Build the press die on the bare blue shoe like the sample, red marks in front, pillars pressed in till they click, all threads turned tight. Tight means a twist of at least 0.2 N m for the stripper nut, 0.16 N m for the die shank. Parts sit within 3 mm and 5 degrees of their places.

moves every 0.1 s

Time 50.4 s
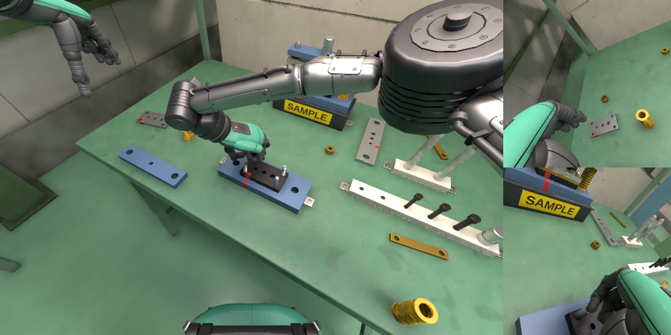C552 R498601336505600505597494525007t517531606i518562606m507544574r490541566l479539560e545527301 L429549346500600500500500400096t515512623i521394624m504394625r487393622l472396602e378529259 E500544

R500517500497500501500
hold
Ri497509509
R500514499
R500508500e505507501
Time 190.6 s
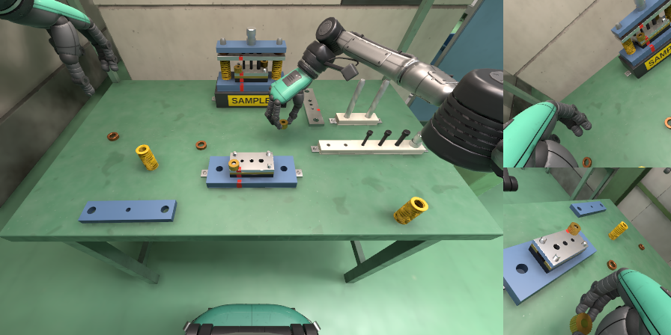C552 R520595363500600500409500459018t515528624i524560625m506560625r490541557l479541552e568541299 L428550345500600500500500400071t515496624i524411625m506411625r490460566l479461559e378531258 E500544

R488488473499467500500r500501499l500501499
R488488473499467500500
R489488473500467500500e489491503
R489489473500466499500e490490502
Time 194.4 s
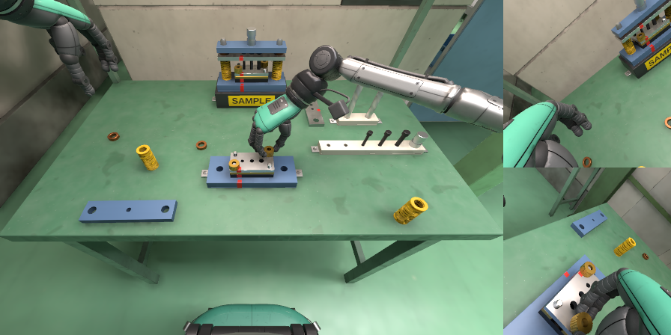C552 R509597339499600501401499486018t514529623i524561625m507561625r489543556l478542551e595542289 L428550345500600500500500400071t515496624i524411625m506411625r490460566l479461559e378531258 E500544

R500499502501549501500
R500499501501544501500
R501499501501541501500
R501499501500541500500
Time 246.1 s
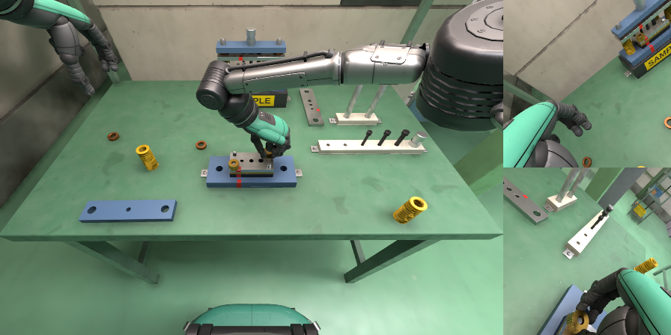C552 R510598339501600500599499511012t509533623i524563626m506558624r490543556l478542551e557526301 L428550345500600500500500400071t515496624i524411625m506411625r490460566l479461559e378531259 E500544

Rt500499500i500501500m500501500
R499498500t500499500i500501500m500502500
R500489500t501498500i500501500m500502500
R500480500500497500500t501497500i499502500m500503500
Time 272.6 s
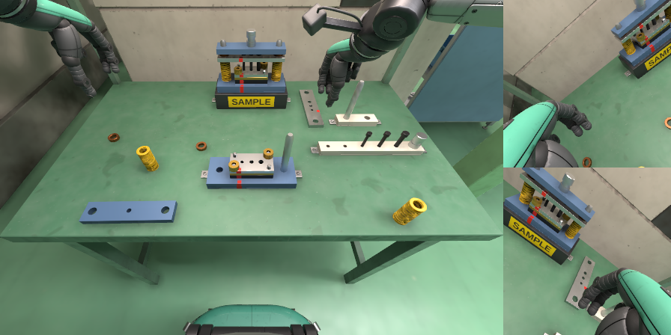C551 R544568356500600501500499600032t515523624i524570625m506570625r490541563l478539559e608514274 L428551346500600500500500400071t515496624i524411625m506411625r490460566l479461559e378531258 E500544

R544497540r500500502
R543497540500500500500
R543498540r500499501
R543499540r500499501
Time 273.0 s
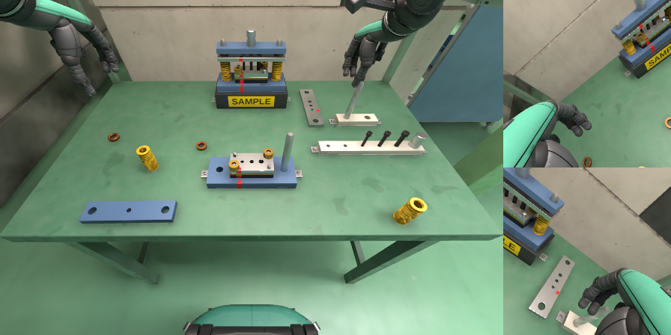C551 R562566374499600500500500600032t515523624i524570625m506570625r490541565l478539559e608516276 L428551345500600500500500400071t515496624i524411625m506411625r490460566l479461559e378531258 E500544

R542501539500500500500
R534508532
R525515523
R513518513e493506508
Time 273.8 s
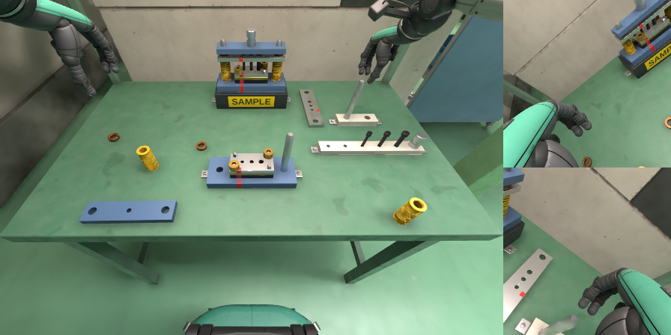C551 R578574389500600500500500600032t515523624i524570625m506570625r490540566l478539559e602521283 L428551346500600500500500400071t515496624i524411625m506411625r490460566l479461559e378531258 E500544

hold
hold
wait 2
R499500499
hold
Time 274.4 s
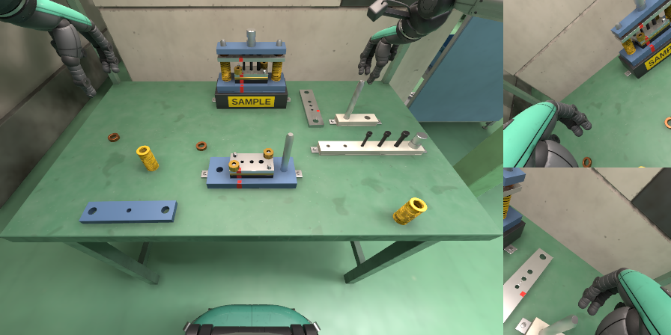C551 R578574389500600500500500600032t515523624i524570625m506570625r490540566l478539559e602521283 L428551346500600500500500400071t515496624i524411625m506411625r490460566l479461559e378531258 E500544

R500500500
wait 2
R498501502
R497504505
R497514504
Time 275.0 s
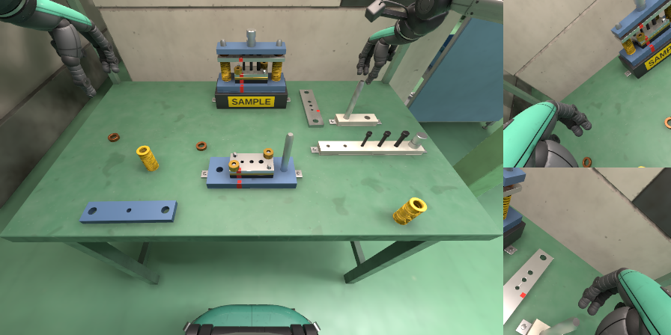C551 R577575390500600500500500600032t515523624i524570625m506570625r490540566l478539559e601522284 L428551346500600500500500400071t515496624i524411625m506411625r490460566l479461559e378531258 E500544

R500524502
R500527500
R500523499
R500513499
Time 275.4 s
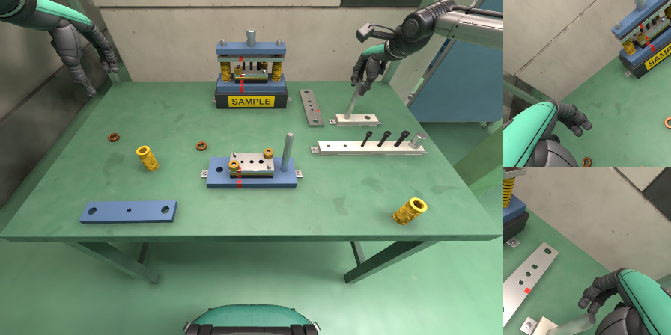C551 R577585391500600500500500600032t515523624i524570625m506570625r490540566l478539559e600526285 L428551345500600500500500400071t515496624i524411625m506411625r490460566l479461559e378531258 E500544

hold
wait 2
Rt500503500i500498500m500498500
R500500500t500505500i500496500m500496500
Rt500505500
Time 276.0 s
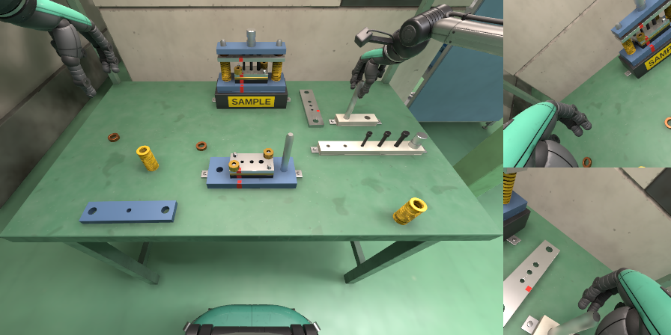C551 R577586391500600500500500600028t515526624i524569625m506568625r490540566l478539559e601526285 L428551346500600500500500400071t515496624i524411625m506411625r490460566l479461559e378531258 E500544

Rt500505500i500496500m500496500
Rt500504500i500496500m500496500
Rt500504500i500496500m500496500
Rt500504500i500496500m500496500
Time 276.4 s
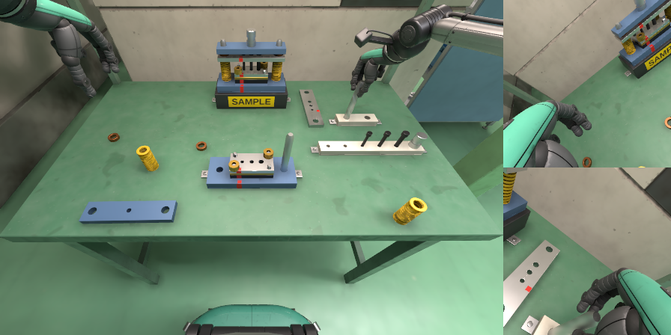C551 R577586391500600500500500600019t515530624i524564625m506564625r490540566l478539559e601526285 L428551346500600500500500400071t515496624i524411625m506411625r490460566l479461559e378531258 E500544

Rt500504500i500496500m500496500
Rt500505500i500496500m500496500
Rt499500500i500495500m500496500
Rt500505498i499498499m500499499
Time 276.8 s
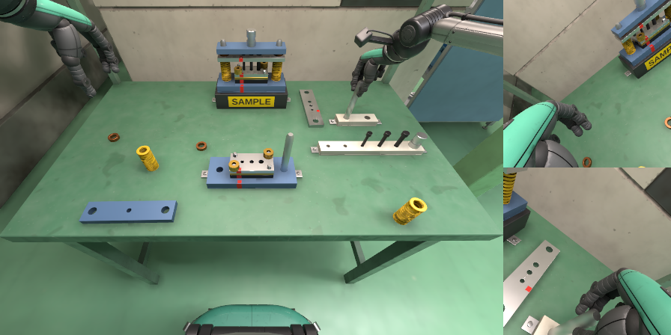C551 R577586391500600500500500600013t515533625i524560626m506560625r490540566l478539559e601526285 L428551346500600500500500400071t515496624i524411625m506411625r490460566l479461559e378531258 E500544

Rt501513496i499496498m500496498r500501498l501500498
Rt503521492i498494497m499493496r500500497
Rt503520492i498491497m499492496r500500497l501501497
R500498500t502519493m499491496r500500497
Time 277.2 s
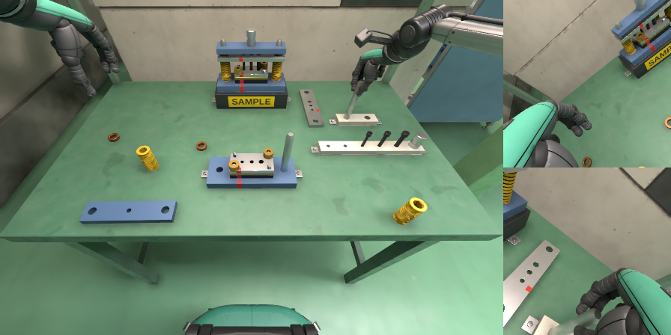C551 R577586391500600500500500600010t515536624i523561625m506560625r490540563l479539557e600526285 L428551345500600500500500400071t515496624i524411625m506411625r490460566l479461559e378531258 E500544

R500493500i498490497r500500497l501500498
R500487500r500500497l500500498
R500479499i499489496r500500497l500500498
R500472499e500487497
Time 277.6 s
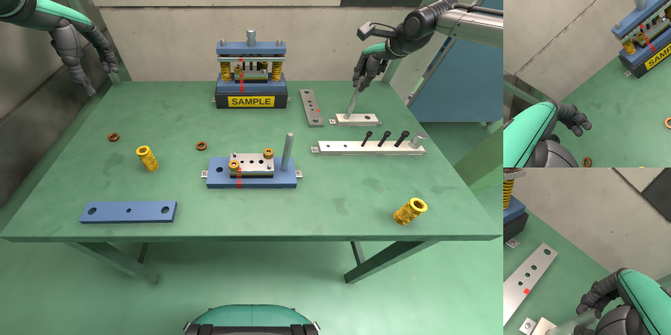C551 R577582390500600500500500600009t515536624i523561625m505559625r490540560l479540554e601525284 L428551345500600500500500400071t515496624i524411625m506411625r490460566l479461559e378531258 E500544

R500460499r500501497l500501498e499484498
R500450500e497482498
R500442500e494479500
R499437500r499501499l500501499e491479501
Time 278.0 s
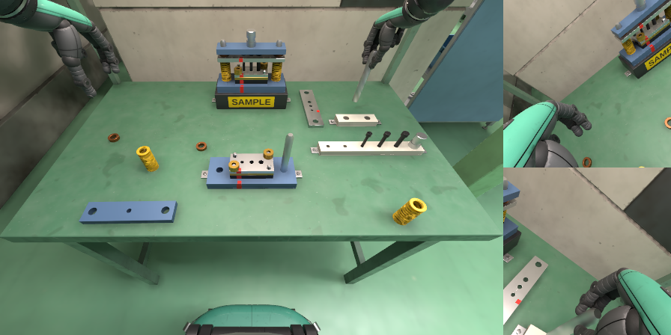C551 R577563391500600500500500600009t515536624i524560625m505559625r491541557l479541552e599517284 L428551346500600500500500400071t515496624i524411625m506411625r490460566l479461559e378531258 E500544

R499435499e488478501
R498436498e484478504
R495436496500499500500r500501499l500500499e481476504
R490438494
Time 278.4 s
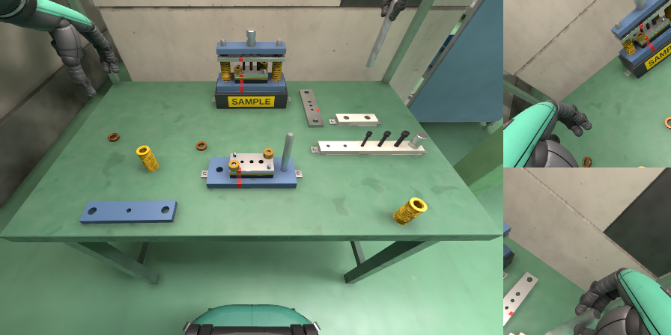C551 R577539390500600500500500600008t516536624i525559625m505560625r490542557l478542552e593508285 L428551346499600500500500400071t515496624i524411625m506411625r490460566l479461559e378531258 E500544

R480441489500500500500
R470449482
R459462476500500500500
R451477472t501517494r500501500e502484488
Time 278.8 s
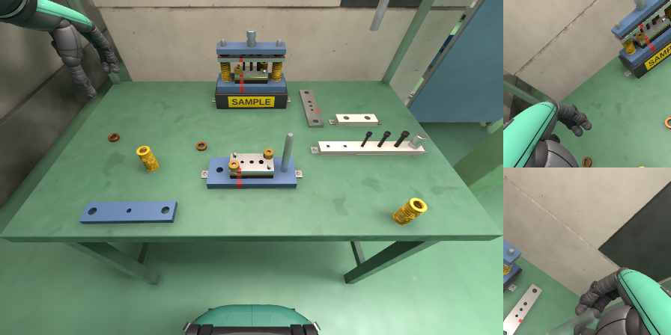C551 R564514383500600500500500600008t516536624i525559625m505560625r490542556l478542551e588499284 L428551346500600500500500400071t515496624i524411625m506411625r490460566l479461559e378531258 E500544

R447490470e504487488
R445496469e501488491
R445498468e497489494
R445498468e493489496
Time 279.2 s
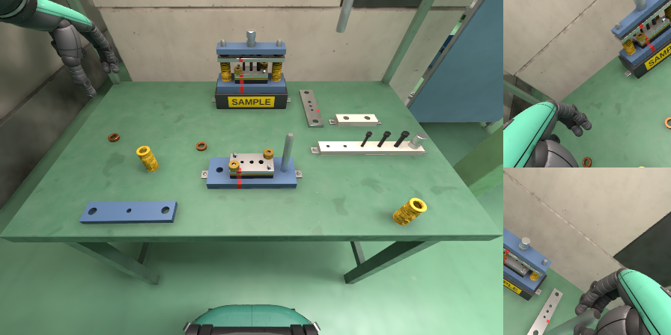C551 R541512370500600500500500600008t516536624i525559625m505560625r490543556l478542551e588493280 L428551346500600500500500400071t515496624i524411625m506411625r490460566l479461559e378531258 E500544

R444498468e489489498
R444498468e484488499
R445499469e481488500
R445498469e477488501
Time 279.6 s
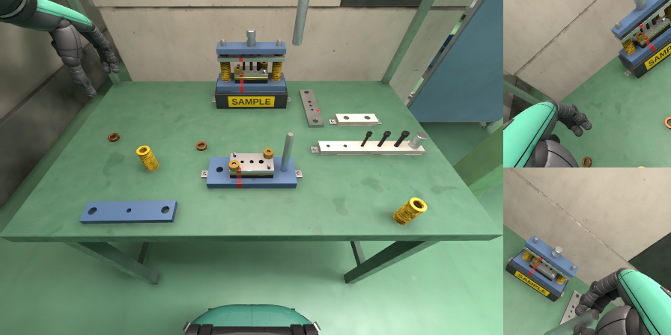C551 R518512356500600500500500600008t516536624i525559625m505560625r490543556l478542551e582488280 L428551346500600500500500400071t515496624i524411625m506411625r490460566l479461559e378531258 E500544

R445497468e474487500
R445500468e471489501
R446506469e470491501
R449515471t500516494i497491497m501490495e472494502
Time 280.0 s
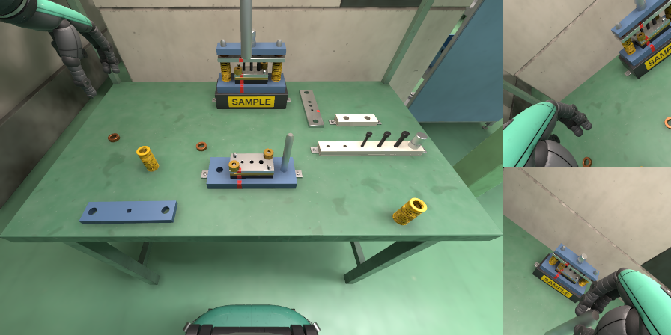C551 R494513343500600500500500600008t516536624i525559625m505560625r490543556l478541551e570483280 L428551346500600500500500400071t515496624i524411625m506411625r490460566l479461559e378531258 E500544

R457530476e478499504
R468544482500499501500e485504507
R481555489e493510510
R490560494e497514512
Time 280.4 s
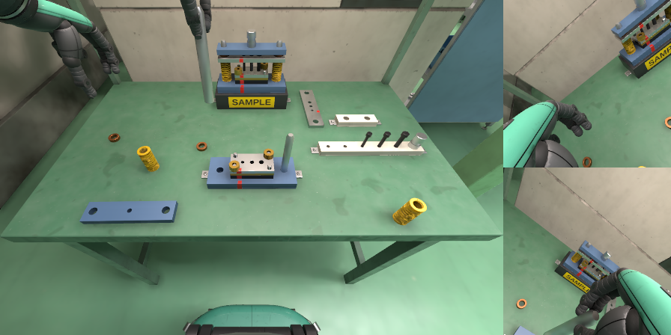C551 R480532335500600500499500600009t516536624i524559625m506560625r490543556l478542551e563485283 L428551346500600500500500400071t515496624i524411625m506411625r490460566l479461559e378531258 E500544

R496561498e498515512
R499560499e498516512
R500554499500500500500e497515511
R499546499e495514510
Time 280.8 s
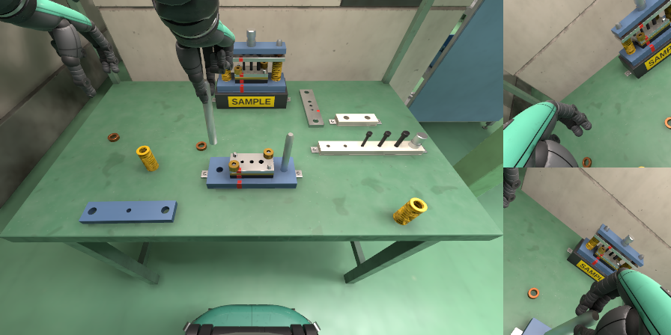C551 R479557334500600500499500600009t516536624i524559625m506560625r490543556l478541551e562491288 L428551345500600500500500400071t515496624i524411625m506411625r490460566l479461559e378531258 E500544

R500536500e495513509
R500527500e496509506
R500520499
R500516499
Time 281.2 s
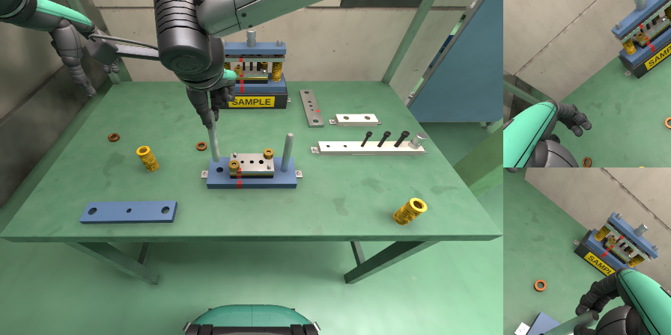C551 R479571334500600500499500600009t516536624i524559625m506560625r490543556l478541551e560496291 L428551346500600500500500400071t515496624i524411625m506411625r490460566l479461559e378531258 E500544

R501515500
R501514500
R500513500
R500512499
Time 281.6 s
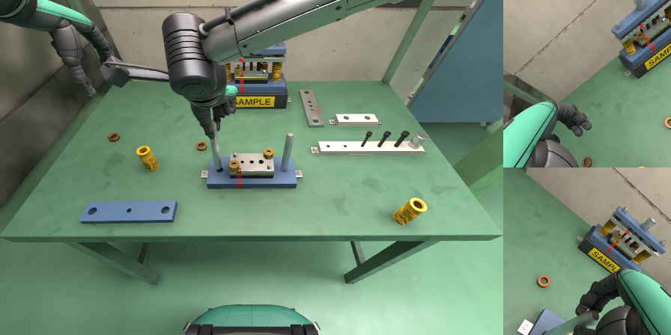C551 R479577334500600500499500600009t516536624i524559625m506560625r490543556l478541551e559499293 L428551346500600500500500400071t515496624i524411625m506411625r490460566l479461559e378531258 E500544

R500507499
hold
hold
hold
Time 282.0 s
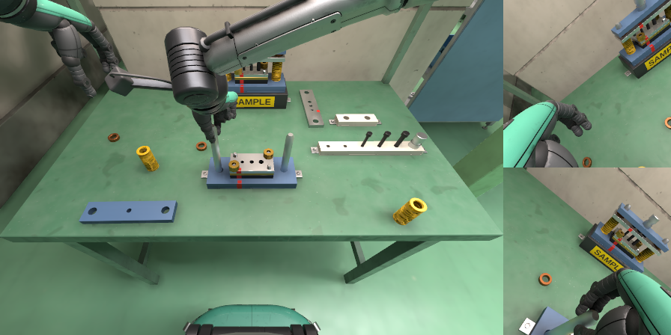C551 R479579334500600500499500600009t516536624i524559625m506560625r490543556l478541551e558500293 L428551346500600500500500400071t515496624i524411625m506411625r490460566l479461559e378531258 E500544

R500499500501500500500
R500500500502500499500
R499500500502500498500
R499500499502500498500
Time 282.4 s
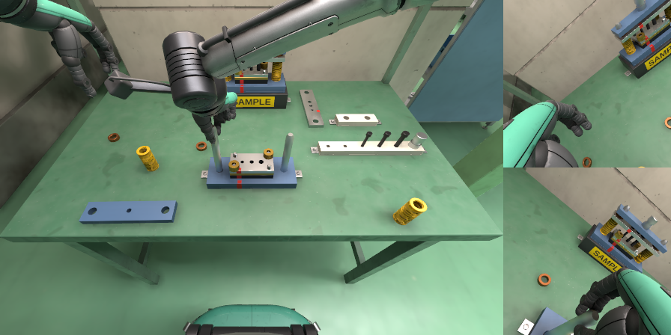C551 R479580334501600502499498600009t516536624i524559625m506560625r490543556l478541551e557500293 L428551346500600500500500400071t515496624i524411625m506411625r490460566l479461559e378531258 E500544

R499502499502500499500
R500504499t499516495
R501504500e497500500
R501504500e497500500
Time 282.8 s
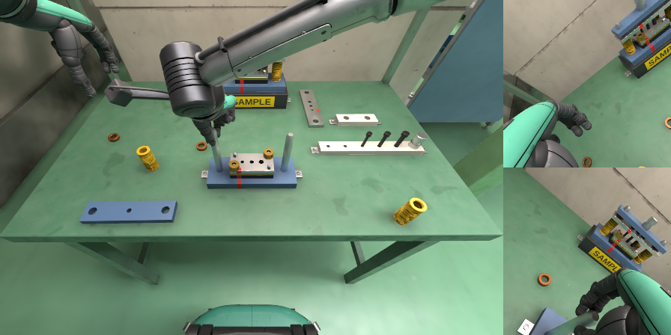C551 R479582334502600503499497600009t515535624i524558625m506560625r490543556l478541551e556500293 L428551346500600500500500400071t515496624i524411625m506411625r490460566l479461559e378531258 E500544

R500503500e498500500
hold
hold
hold
R500502499t501521491i498490496m499487493
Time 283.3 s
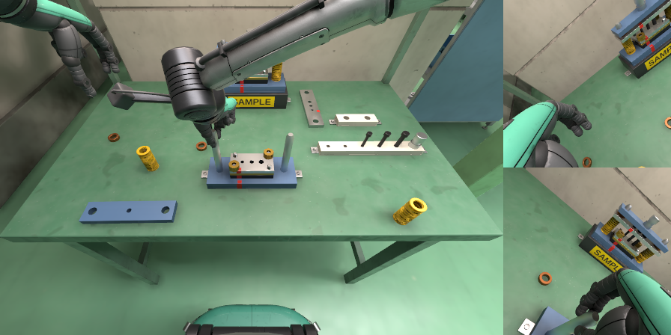C551 R479583334502600503499497600009t514535624i524558625m506560625r490543556l478541551e556500293 L428551346500600500500500400071t515496624i524411625m506411625r490460566l479461559e378531258 E500544

R500506499t502522491e501508504
R500509499e502513506
R501509499i498489496m500486493e502514506
R501509499
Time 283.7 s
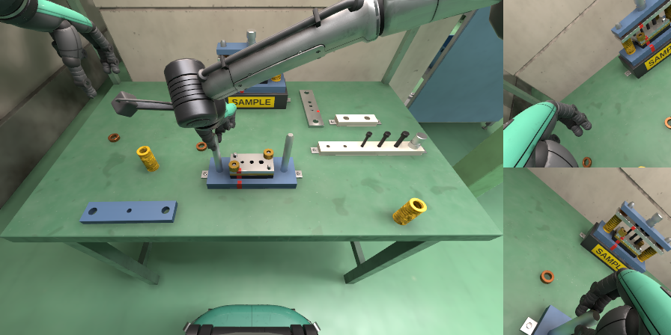C551 R478586334502600504499496600008t515536624i524558625m505560625r490543556l478541551e556504295 L428551346500600500500500400071t515496624i524411625m506411625r490460566l479461559e378531258 E500544

R501512498
R501516497
R501518497t503523490i497491496m500489495e498514505
hold
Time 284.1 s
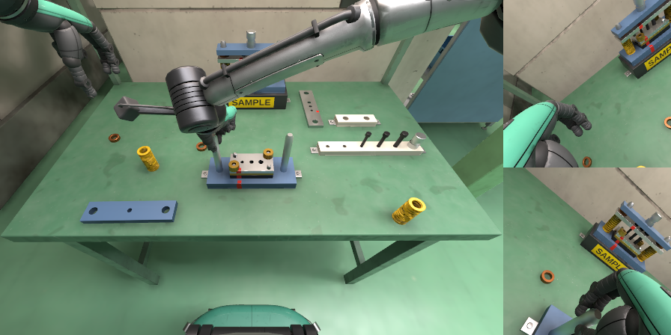C551 R478587334501600505499495600008t515537623i524558625m505561624r490543556l478542551e556506297 L428551346500600500500500400071t515496624i524411625m506411625r490460566l479461559e378531259 E500544

R501514498
hold
hold
R501505499499500500500t502516494i498492498m500490497 Lt500497500i500503500m500503500
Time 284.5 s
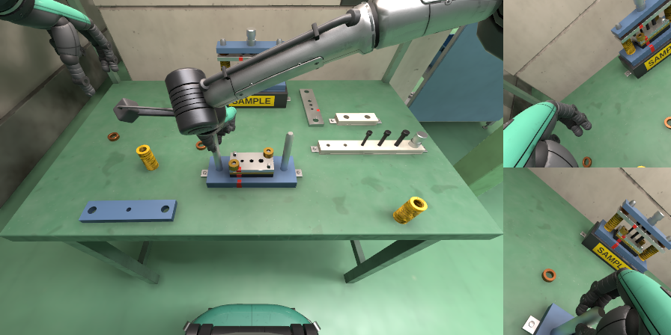C551 R478587334501600505499495600008t515538623i524559624m505562625r490543556l478541551e556507297 L428550345500600500500500400071t515496624i524411625m506411625r490460566l479461559e378531259 E500544

R500500499500500500500t501505498i499497499m500496499 Lt500491500i500509500m500508500
R500499500t500499500i500500499m500500499 Lt500497500i500502500m500501500
R500498500t500499500i500501500m500501500 Lt500487499i500506500m500506499r500500498l500500499
R500490499t500499500i500502500m500502500 Lt500497500m500504500r500501500l500500501
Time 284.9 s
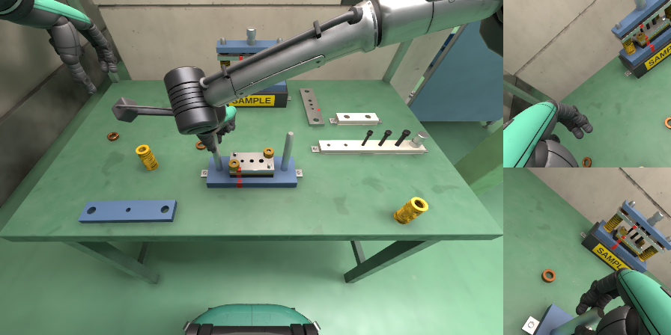C552 R478587333501600505499495600011t514535623i524561624m505563625r490543556l478541551e557506296 L428551345500600500500500400058t515489624i524416625m506415625r490460566l479461559e378531258 E500544

R501481499t500498500i500502500m500502500 Lt500496500i500505500l500500501
R501469499t500493500i500506500m500505500r500499501l500499501 Lt500497500r500500501l500500501
R503460500t500491501i500508500m501507500r500500503e509480491 Lt501483498i499507500m500507499r500499498l500500498
R520461502t501492501m501505500r500499504l501498505 Lt500497500i500502500m500502500r500499500l501500500
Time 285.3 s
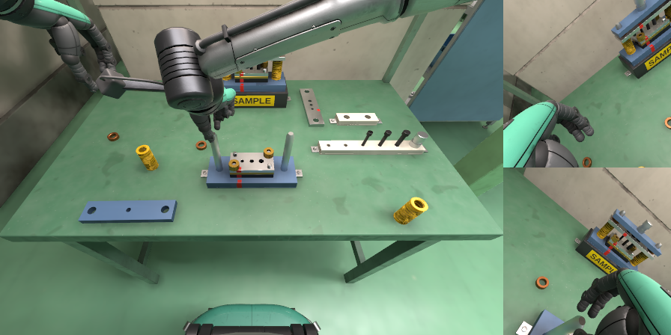C552 R479575333501600505499495600023t514529624i524567625m505568625r490542557l478541551e560501294 L428551345500600500500500400044t516480624i523422625m506421625r490460565l478461559e378531258 E500544

R538467505i500502501m501501500r500497504l501499504 L500501499t499504500i500499500
R553477507499500501500r500498505 L502510499t499509501r500500501l500500501
R560483509t500499500r500500504l500500502e556497480 L503520499
R562488509498500500500t500499500r500501504e555500476 L502534498
